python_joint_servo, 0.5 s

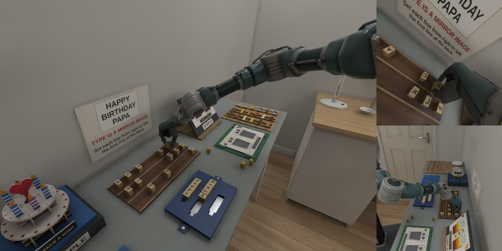R joints 61 60 -87 90 38 -47 67, 594 -318 841, 1 1 -100, 97 -24 0, 7, tips 15 32 124, 15 64 125, 7 44 70, -10 40 62, -21 40 56. Torso joints 751. Base. Camera 344 265 1284, 24 -84 -49, -96 -28 1
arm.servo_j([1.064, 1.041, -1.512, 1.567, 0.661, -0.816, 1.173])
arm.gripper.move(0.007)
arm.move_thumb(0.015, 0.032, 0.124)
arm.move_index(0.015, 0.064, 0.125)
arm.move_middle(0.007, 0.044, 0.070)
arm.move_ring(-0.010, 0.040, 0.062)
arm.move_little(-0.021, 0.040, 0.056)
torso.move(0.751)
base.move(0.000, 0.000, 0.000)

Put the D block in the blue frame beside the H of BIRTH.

arm.servo_j([1.125, 1.085, -1.519, 1.754, 0.684, -0.971, 1.233])
arm.gripper.move(0.000)
arm.move_thumb(0.016, 0.042, 0.121)
arm.move_index(0.017, 0.054, 0.122)
arm.move_middle(0.007, 0.044, 0.064)
arm.move_ring(-0.010, 0.041, 0.057)
arm.move_little(-0.021, 0.041, 0.052)
torso.move(0.749)
